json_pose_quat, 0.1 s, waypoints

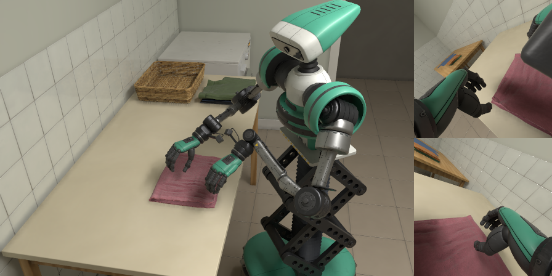R 519 -88 83, 38 17 -91, 89 19 41, 41, tips 15 18 124, 21 75 125, 4 75 125, -13 76 122, -28 78 109. L 414 70 86, 27 1 -96, -89 -39 -25, 41, tips 15 -19 125, 21 -75 126, 4 -75 125, -13 -76 121, -27 -77 109. Base. Camera 747 1272 1046, -21 -83 -52, -96 27 -4
{"right": {"position": [0.519, -0.088, 0.083], "rotation": [0.097, 0.607, 0.766, 0.189], "gripper": 0.041, "thumb": [0.015, 0.018, 0.124], "index": [0.021, 0.075, 0.125], "middle": [0.004, 0.075, 0.125], "ring": [-0.013, 0.076, 0.122], "little": [-0.028, 0.078, 0.109]}, "left": {"position": [0.414, 0.070, 0.086], "rotation": [0.078, -0.825, 0.548, -0.112], "gripper": 0.041, "thumb": [0.015, -0.019, 0.125], "index": [0.021, -0.075, 0.126], "middle": [0.004, -0.075, 0.125], "ring": [-0.013, -0.076, 0.121], "little": [-0.027, -0.077, 0.109]}, "base": [0.000, 0.000, 0.000]}

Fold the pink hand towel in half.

{"right": {"position": [0.565, -0.065, 0.077], "rotation": [0.026, 0.490, 0.862, 0.129], "little": [-0.027, 0.078, 0.109]}, "left": {"position": [0.426, 0.067, 0.084], "rotation": [0.035, -0.893, 0.442, -0.077], "little": [-0.027, -0.078, 0.109]}, "base": [0.001, 0.001, 0.001]}
